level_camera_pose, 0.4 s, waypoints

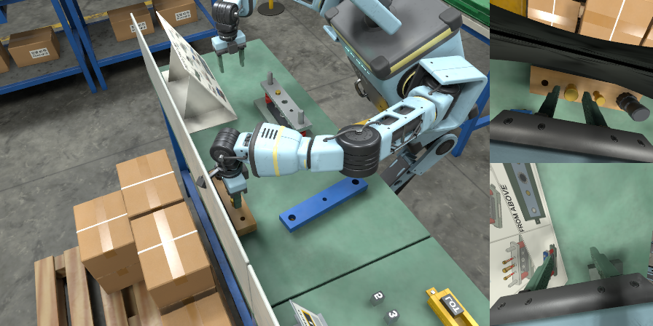R -107 838 1244, 1 100 1, 92 -1 39, 70. L -93 894 676, 0 100 0, -38 0 92, 43. Base. Camera 1811, -5 74 67, 100 7 0
R473709561501600501592499539070 L477723419500600500462500592043 B500500500

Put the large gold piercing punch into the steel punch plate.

R473709561500600500592500538070 L477724419500600500462500592003 B499500500
